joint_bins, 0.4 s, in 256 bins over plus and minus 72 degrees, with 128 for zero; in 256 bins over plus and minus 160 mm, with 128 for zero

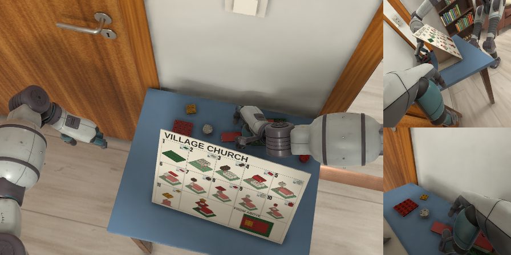R joints 119 52 -107 117 38 -54 107, 735 -125 39, 5 36 -93, 97 -24 -4, 25, tips 24 28 133, 23 93 142, 9 54 92. L joints 124 45 -104 63 134 -84 -103, 810 339 95, 0 0 -100, 40 92 0, 50, tips 21 -10 153, 21 -106 155, 9 -54 93. Torso joints 332. Base. Camera 227 138 1449, 37 -8 -93, -28 -96 -2

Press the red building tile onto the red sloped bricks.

127 127 128 128 127 128 129 51 128 124 130 129 130 124 128 129 130 128 128 128 128 128 128 128 107 128 128 128 128 128 128 128 128 128 128 128 128 128
